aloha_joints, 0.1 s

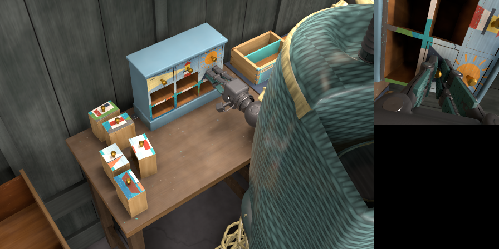R joints 80 18 46 122 -35 97 32, 602 88 952, 93 37 1, 0 -2 100, 9. Torso joints 787. Camera -401 429 1899, 64 -16 -75, -23 -97 0
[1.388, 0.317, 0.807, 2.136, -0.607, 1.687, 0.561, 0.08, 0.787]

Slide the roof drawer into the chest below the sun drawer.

[1.390, 0.317, 0.809, 2.131, -0.604, 1.683, 0.563, 0.00, 0.787]
